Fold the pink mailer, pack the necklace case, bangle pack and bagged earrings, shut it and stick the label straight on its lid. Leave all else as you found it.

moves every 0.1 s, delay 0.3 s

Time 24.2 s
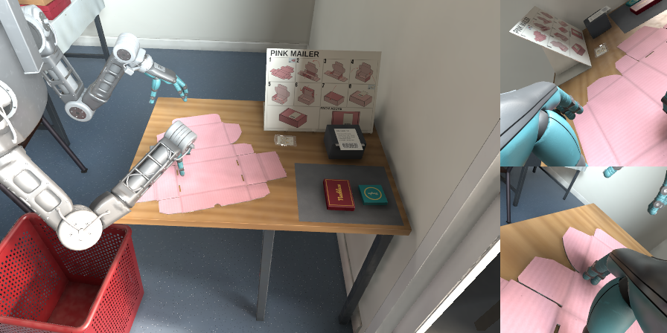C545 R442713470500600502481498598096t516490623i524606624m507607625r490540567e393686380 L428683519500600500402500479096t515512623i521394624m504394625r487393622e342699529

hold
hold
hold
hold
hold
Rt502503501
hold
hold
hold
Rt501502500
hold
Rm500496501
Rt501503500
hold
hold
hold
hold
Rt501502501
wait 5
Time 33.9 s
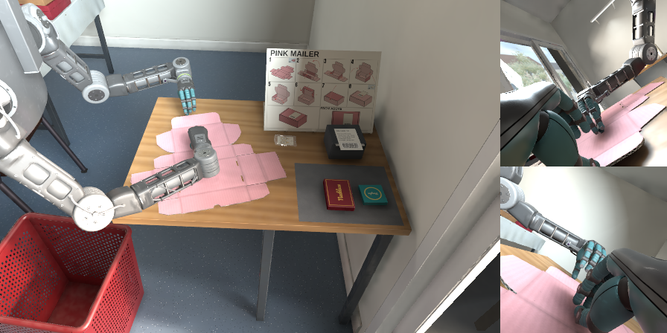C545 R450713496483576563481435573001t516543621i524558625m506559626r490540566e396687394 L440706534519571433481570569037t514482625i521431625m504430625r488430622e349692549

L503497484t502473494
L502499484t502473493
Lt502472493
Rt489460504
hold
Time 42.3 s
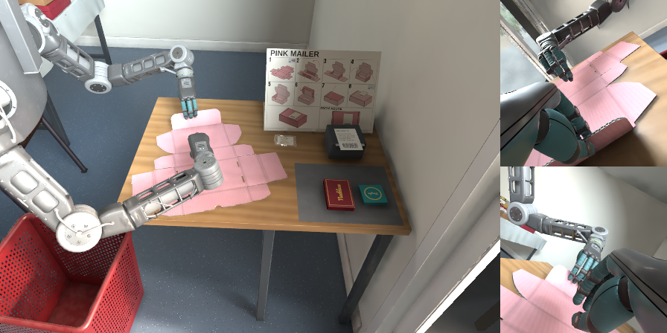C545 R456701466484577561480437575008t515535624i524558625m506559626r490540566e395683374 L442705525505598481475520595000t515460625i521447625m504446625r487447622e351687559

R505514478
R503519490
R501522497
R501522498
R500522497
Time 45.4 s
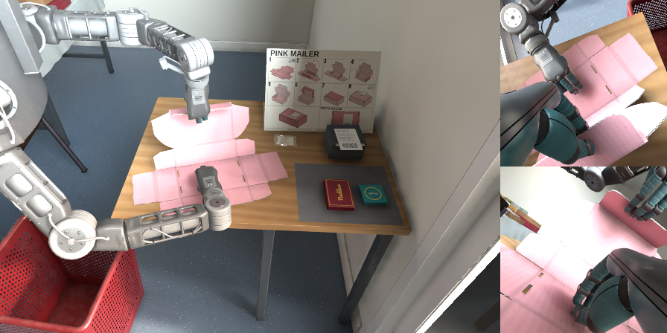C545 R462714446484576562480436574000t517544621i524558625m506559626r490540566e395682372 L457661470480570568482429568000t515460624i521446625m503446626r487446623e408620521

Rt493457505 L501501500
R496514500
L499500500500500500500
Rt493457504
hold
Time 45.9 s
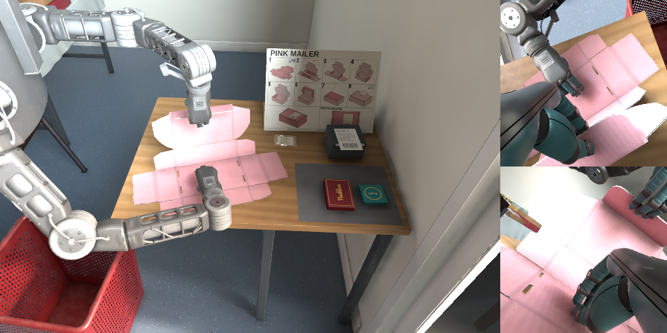C545 R462713446484577562480436574000t517544621i524558625m506559626r490540566e395682372 L458661467480568571483427566000t515460624i521446625m503446626r487446623e408618515

hold
L499500500500500500500
Lt500483493i500509496m501503498r501508496
hold
hold
L499500500500500500500
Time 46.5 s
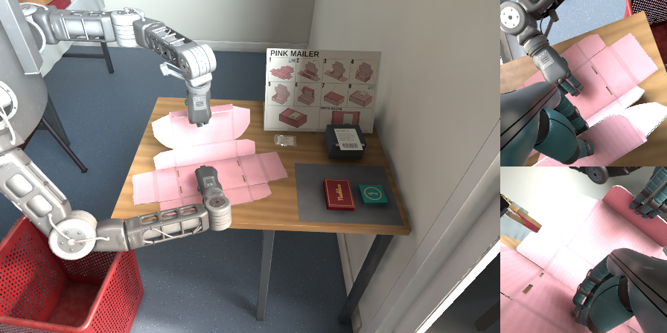C545 R462714446484577562480436574000t517544621i524558625m506559626r490540566e395682372 L458661467479567571483426565000t515459624i520446625m503446626r487446623e408618515

Rt492457505
hold
hold
hold
Lt500491497i499505498m500502499r501505498
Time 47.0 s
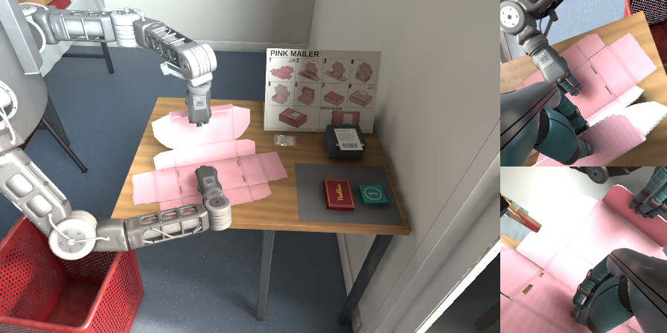C545 R462713446484577562480436574000t517545622i524558625m506559626r490540566e395682371 L458661467479567571484426565000t515459624i521446625m504445625r487446623e408617515

Rt492457504 Lt500499500i500501500m500501500r500501500
Lt500502500i500498500m500498500r500498500
Rt493458503 Lt500504500i500496500m500496500r500496500
Rt493459503 Lt500509500i500489501m500492500r500491499
Rt493460503 Lt500511499i500490500m500491500r501492499
Rt493461505 Lt500510499i500494500r500492499
Lt500505499
Rt493460505 Lt500501500r500498500
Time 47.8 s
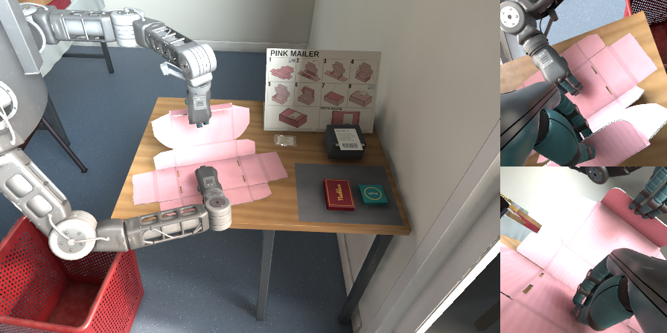C545 R462714446484577562480436574000t517545621i524558625m506559626r490540566e395682371 L458661467479567571483426565010t515466625i521441626m504441626r487441623e408617515

Rt493459505 Lt500498501
Rt493458505
Lt500498500
Rt493457505 L498500506496500498500
L496498519487500496500e501496549
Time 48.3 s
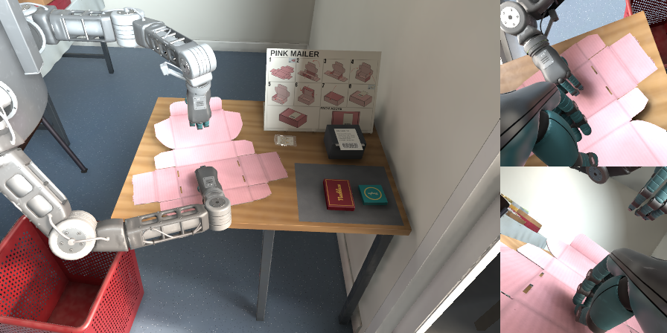C545 R462714446484577562480436574000t517545621i524558625m506559626r490540566e395682372 L458661467479567571483426565023t515473624i521435626m504435625r488434622e408617515

L494497531481499495500e496499572
Rt493456504 L491495538478499495500
L488494540475500495500
Rt492457504 L487493544474500495500
L487496546474500495500
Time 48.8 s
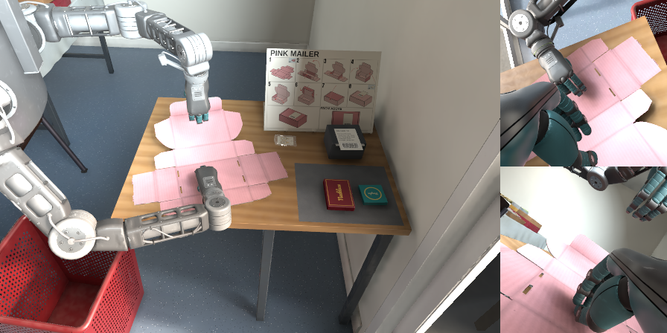C545 R462713446484577562479436574000t517544622i524558625m506559626r490540566e395682372 L457660473484578560479438575022t515472624i521435626m504435625r488434622e407617532

L486502547475500495500
Rt492457504 L485507549475500495500
L485511552475499495500
L486513553475499495500
L486516551475500495500
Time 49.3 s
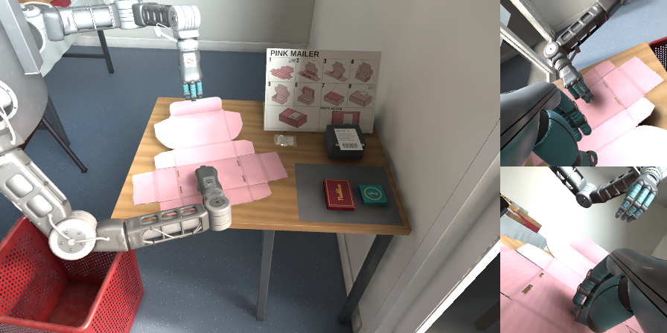C545 R462713446484577562480436574000t517544621i524558625m506559626r490540566e395682371 L450659497496599516474484595022t515472624i521435626m504435625r488434622e385632576

L487519549475500495500
L488525542476500495500
L490531535478500495500
L493539525480500495500
L495545517482500496500
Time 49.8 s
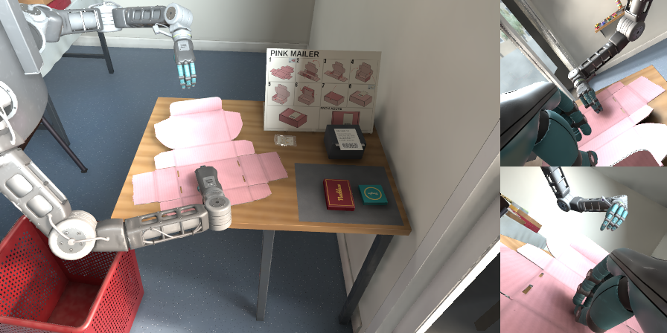C545 R462713446484577562480436574000t517544621i524558625m506559626r490540566e395682371 L443666522508596472474529592022t515472624i521435626m504435625r488434622e354645594

L496551509483500496500e489528491
L498554504484500496500e495531486
L499553500486500497500e501532482
L500548496488500497500e504531479
L501538488493500498500e507524481
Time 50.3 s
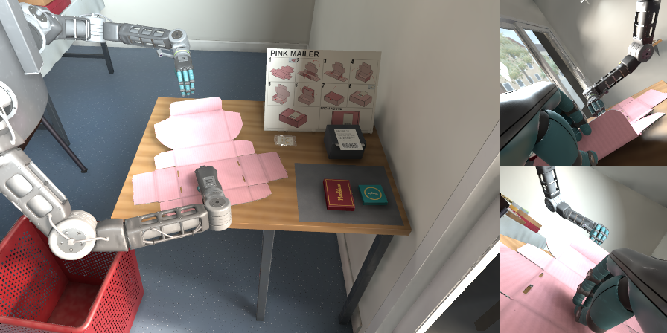C545 R462714446484577562480436574000t517545621i524558625m506559626r490540566e395683371 L441688531516579441479561577022t515472624i521435626m504435625r488434622e344658591

L503528482497500499500
L503515486
L500506494
hold
Rt493457504
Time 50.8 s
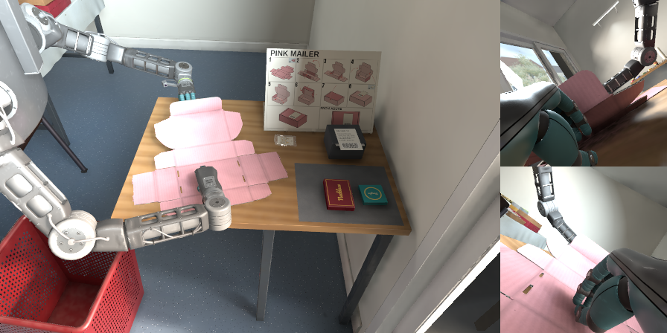C545 R462714446484577562480436574000t517545621i524558625m506559626r490540566e395682372 L442707526519569430482572567022t515472624i521435626m504435625r488434622e347669583

hold
hold
L502504490t500496500i500506500m500505500r500505500
L504507479
L507507467t500496500i500506500m500505500r500505500
L508504462t500496500i500504500m500504500r500505500
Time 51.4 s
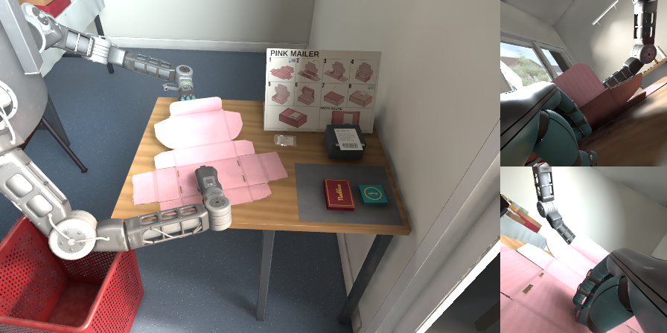C545 R462714446484577562480436574000t517544621i524558625m506559626r490540566e395682371 L443708524519569431482572567022t515471624i521435626m504435625r488434622e348670581

L509501459e514506488
L509499458t500500499m500501500
Rt493457505 L509499457t500496499i500503499m500502499
L509498456t501491498i500505498m500503499
L508494458t501489497i499506497m500504498
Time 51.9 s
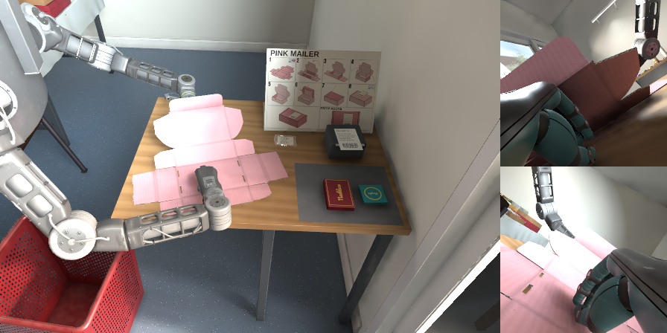C545 R462714446484577562480436574000t517544621i524558625m506559626r490540566e395682372 L447711508519569430482572567009t515466624i521443626m504442626r488442622e353674576

L508490460e517500487
L508485464t499505502i500496501m500497501
L507483467m500495502
L505486470m500494502
L505491472m500493503
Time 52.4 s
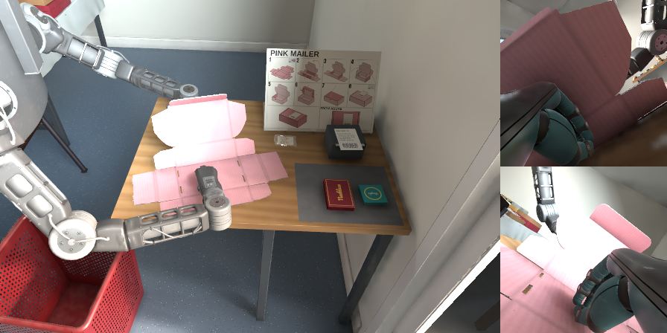C545 R462713446484577562480436574000t517544621i524558625m506559626r490540566e395682372 L454707485519569430481572567000t516458622i520447624m504447623r488442622e363676567

L504496478
L503500483m499493503
L502503486501500500500i500498501
Rt492457504 L501504486
L501506488
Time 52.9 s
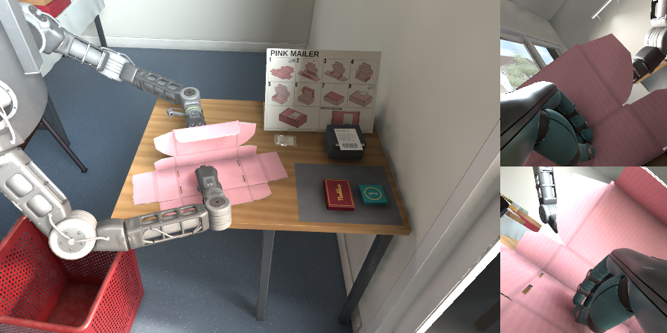C545 R462713446484577562480436574000t517544621i524558625m506559626r490540566e395682372 L457702471519569430481572567005t515464624i521444625m504444625r488442622e368677561

L501507490i500498501
L501507491e505501494
L500507492e504501494
L500508493m500499501e503502494
L499509492i500501500m501503499
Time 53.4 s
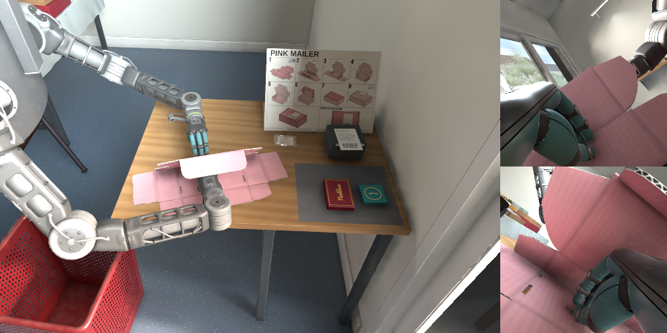C545 R462713446484577562480436574000t517544621i524558625m506559626r490540566e395682372 L459704466519570431481572567007t515464624i521443625m504442626r488442622e371678557

L499509492i500501499m501504498
hold
L498507492
Lt497502501
Rt491458504 Lt496502501
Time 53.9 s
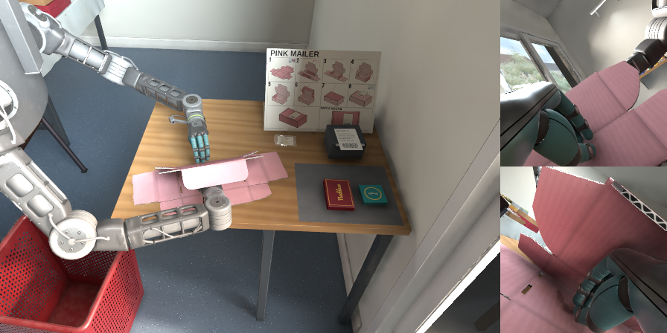C545 R462713446484577562480436574000t517544622i524558625m506559625r490540566e395682371 L460705465519570431481571568006t517463624i521443626m504441626r488442622e372677556

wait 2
Lt495503501
Rt490458504
Rm500500499 L498506493
L497502497
L496498503t495503500
L496496510t496503500
R497513501m500500501 L495494517499500500500
R499508500 L494495522t501500500
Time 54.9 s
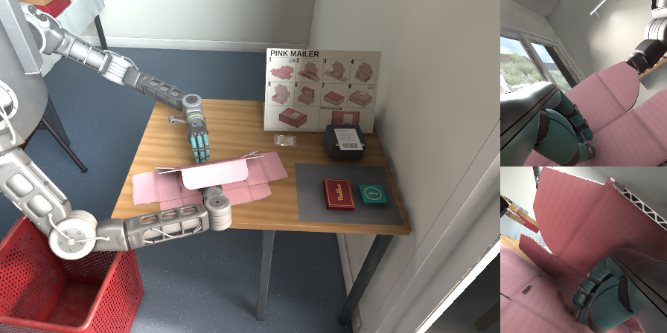C545 R462713446483577562480436574000t516544621i524558625m506558625r490540566e395683371 L459704465519570431481571568006t514464625i521443625m504442625r488442622e371677558

R500501500t492457504 L493496525t503498500
R500496501 L491496532t504498500e487494521
R500492502 L491496534e485492523
R498491504499499500500t496470501 L494497524
R497489504t499479500
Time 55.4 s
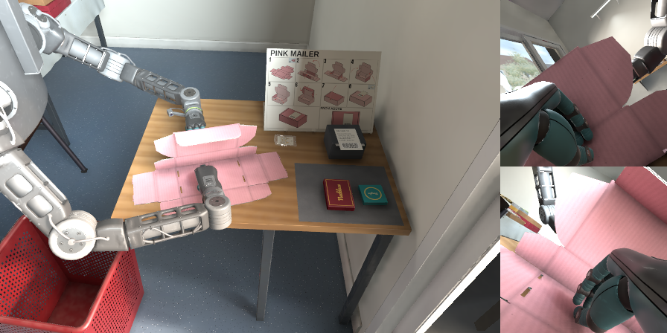C545 R462712447483577562480436574007t514536624i524558625m506558625r490540566e396682371 L456701475519570431481572567007t513465625i521443625m504442625r488442622e366676565

R499485498t501487500 L499501500
R501481494t503497500
R501486496t504519500
R501494500t504526499
Rt504523498
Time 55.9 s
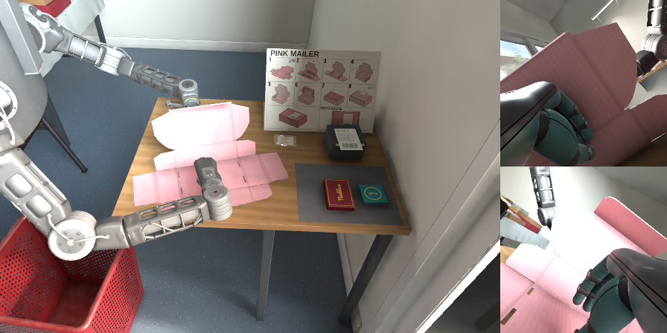C545 R462705448483578561479437575036t509507626i524558625m506558625r490540566e396681370 L454700483519569431482572567007t515464625i521443625m504442625r488442622e363674569

R500500500t502513498
hold
hold
L501501500
hold
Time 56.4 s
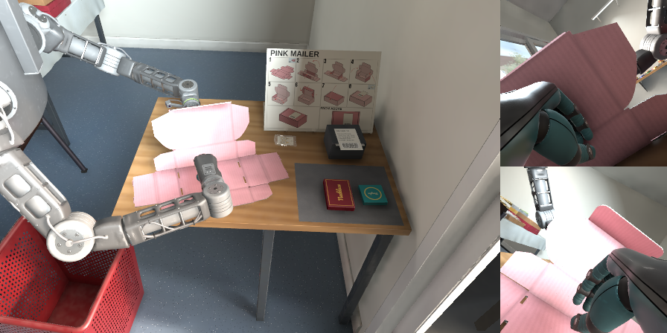C545 R462702447483577561479437575009t515534625i524558625m506558625r490540566e396681369 L454700483519570431482572567007t515464625i521443625m504442625r488442622e363674569

hold
L501500500
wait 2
R500500494t500490500i500511500m500511500 L480500508508495502500
R500501487501500500500 L459499515516491505500
R498501485 L447499509519491506500
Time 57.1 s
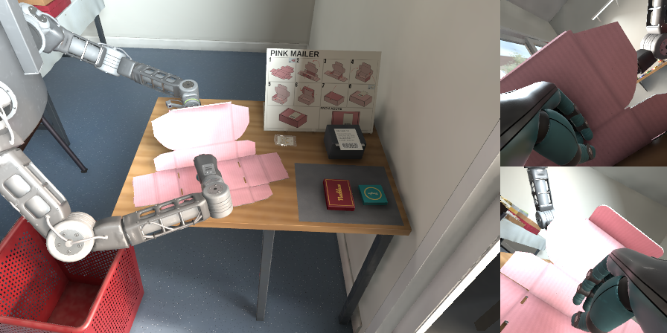C545 R462702447483577561479437575008t515535625i524558625m506558625r490540566e396681369 L454700483519570431482572567007t515464625i521443625m504442625r488442622e364674569

R498502486502500501500 L447499495517494506500e490456536
R501500484 L452498483515497505500
R502500485 L456498481513498505500
R500500487501500500500 L455499480511499505500
R499501487 L451500479508498504500
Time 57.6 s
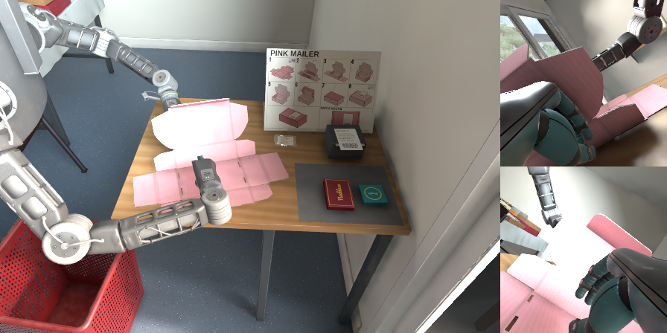C545 R462702440483576563480435573029t515525625i524569625m506569626r490540566e395680366 L433701484519587454467550580007t515464625i521443625m504442625r488442622e355656588

R499501485501500501500 L453500475506497503500
R500501483501500501500 L461499471504495502500
R500500484502499500500 L478498463504491502500
R500500485 L495499455505486502500
R500500485501500501500 L508498450505483503500
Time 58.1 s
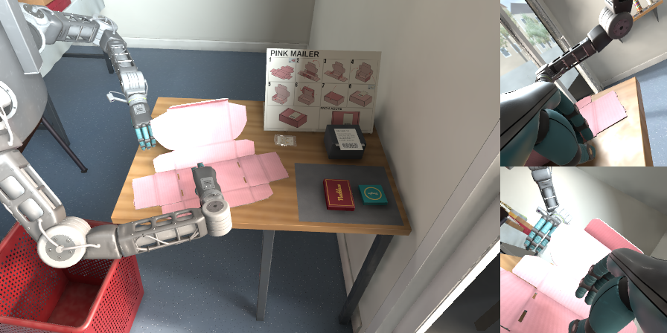C545 R462702433482575564480434572029t515525625i524569625m506569626r490540566e394679364 L409700473514594469461534586007t515464625i521443625m504442625r488442622e353658588

R500500483501500501500 L514498448504481503500
R500501484 L519499456504480502500
R500501485501500500500e500496493 L521500466503478501500
R500501486502500500500e500496493 L524502480501476499500
R499500486 L527503492499475498500
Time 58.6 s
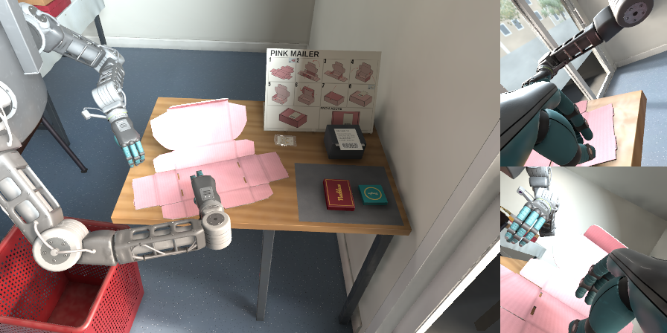C545 R462702425481573566480432570029t515525625i524569625m506569626r490540566e393678361 L409700449515597479438526574007t515464625i521443625m504442625r488442622e364681559

R499501485501500501500 L530504500500474499500
R500501486501500501500 L531504502501473501500
R500500485 L532505503502473502500e507504465
R500500485501500500500 L533506505502473503500e510500467
R500502487 L537506510502473502500
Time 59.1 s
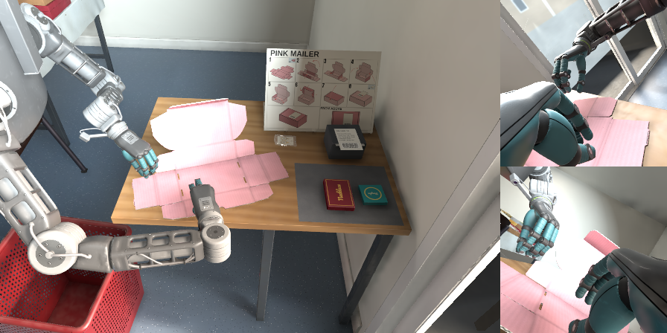C545 R462702417481571567481430569029t515525625i524569625m506569626r490540566e393677358 L423701443522597489412525540007t515464625i521443625m504442625r488442622e365690539

R500502491501499500500 L540508515501473501500
R499503495 L541509519501474500500
R499504498501500500500 L539510519501475500500e513492482
R499505500 L529512515501482500500e517489492
R499505501 L517513508500491499500e512492501
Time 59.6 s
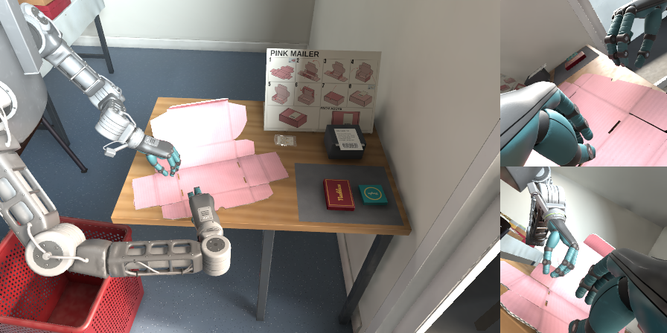C545 R462703411480570569480429567029t515525625i524569625m506569626r490540566e393676357 L442704449520598501402520493007t515464625i521443625m504442625r488442622e369689524

R499505502 L507515504
R498506503 L502515502500500500500
R498506504 L501516501
R499506504 L502515501
R500504503 L501515502
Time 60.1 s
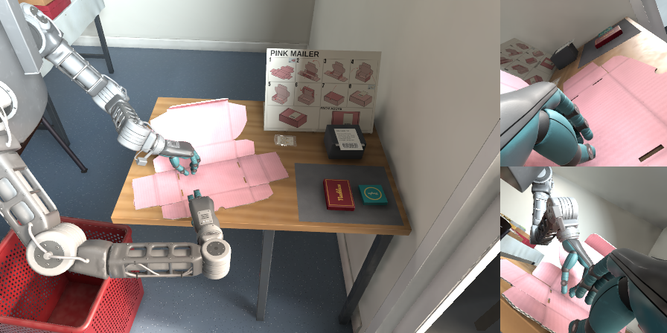C545 R462705411480570569481428567029t515525625i524569625m506569626r490540566e393676358 L453711455520598506406521473007t515464625i521443625m504442625r488442622e373686523

L501516504
Lt503502501
Lt504502501
Lt505503501
hold
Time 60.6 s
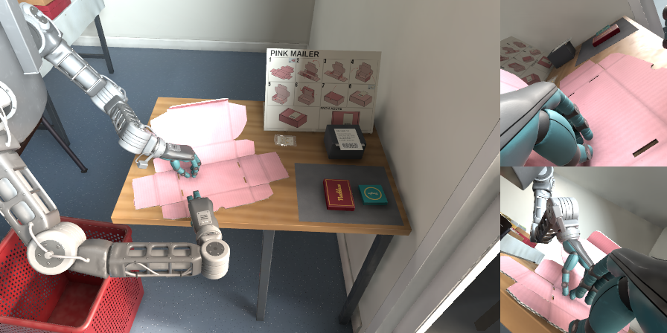C545 R461707412480570569480428567029t515525625i524569625m506569626r490540566e393677359 L453713454520598505406521473005t512462623i521443625m504442625r488442622e373687522

Lt506503502
Lt506503502
R501499500
Lt507504502
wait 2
R501503500500498501500 Lt507504502
R502506499500497501500 Lt507504502
Lt508504502
R501501499 Lt508504502
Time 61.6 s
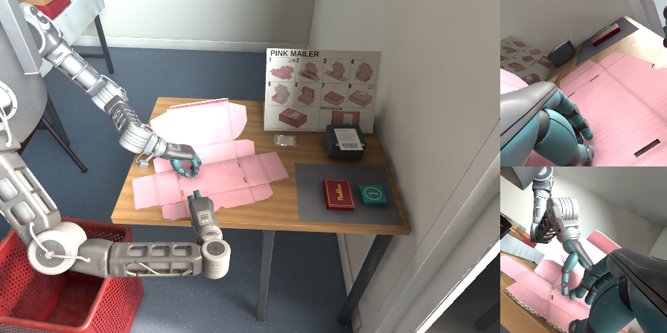C545 R461707412480570569480428567029t515525625i524569625m506569626r490540566e393677359 L453713454520598505406520473005t514463624i521443625m504442625r488442622e373687523

Lt508504502
hold
L501516502
hold
R500500499
Lt509504501
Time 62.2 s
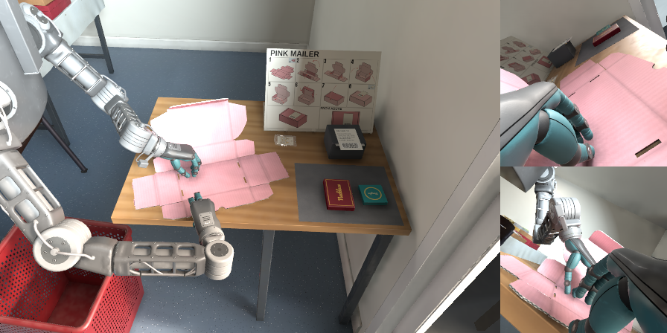C545 R462709412478569569479428566029t515525625i524569625m506569626r490540566e395677361 L453712455520598505406520473006t514463625i521443625m504442625r488442622e373687523

hold
R500500499
hold
Lt509504501
R500501499
R500504498
R500505500
R499503502
R498502505
R497502508t500498500
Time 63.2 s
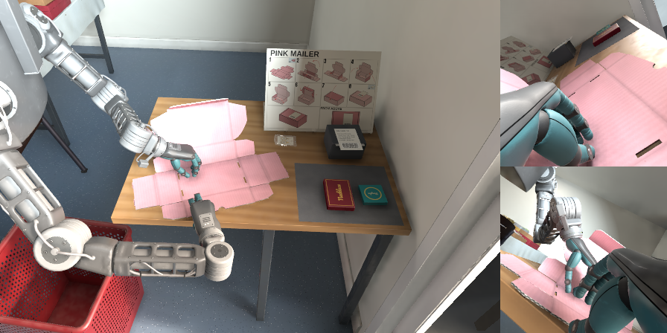C545 R462710412478569569479428566029t515526625i524569625m506569626r490540566e395677361 L453712455520598505406520473006t514464624i521443625m504442625r488442622e373687523

R497501510
R497500511t500496500 Lt510504501
R497501508
Rt500497500
R498502504 Lt510503502
